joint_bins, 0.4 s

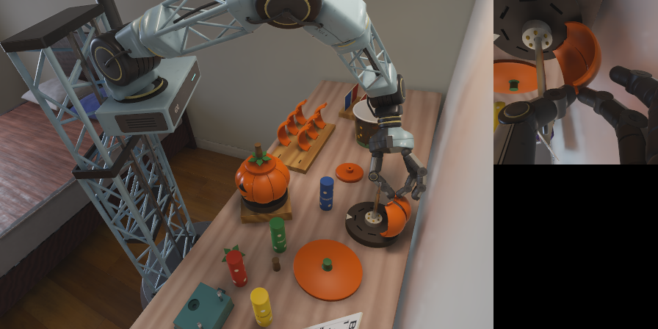R joints 25 69 38 94 89 -73 -100, 767 -153 158, 4 -65 -76, 95 -21 23, 0, tips 0 -11 175, 30 51 178, 0 12 176, -30 50 178. Torso joints 693. Base. Camera 510 -794 818, -17 75 -64, 99 10 -14

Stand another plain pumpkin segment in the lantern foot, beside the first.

127 129 127 129 125 129 132 0 128 128 128 128 128 128 128 128 128 128 128 128 128 128 128 128
